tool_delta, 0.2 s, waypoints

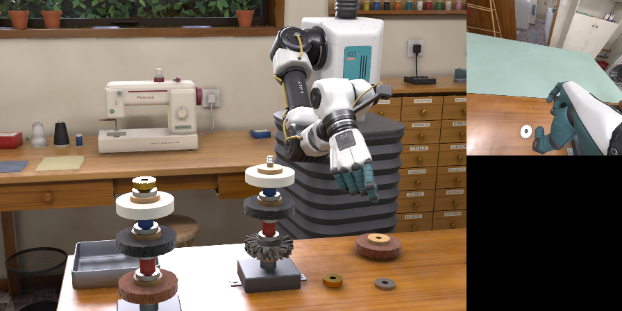R 270 368 1094, 40 91 -7, -18 0 -98, 33, tips 15 13 110, 15 80 110, 7 43 74, -10 40 66, -21 39 60. Base. Camera 551, 0 25 97, 100 0 0

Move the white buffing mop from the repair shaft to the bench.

R506501449500500500501t500500500i500500500m500500500r500500500l500500500 B500500500
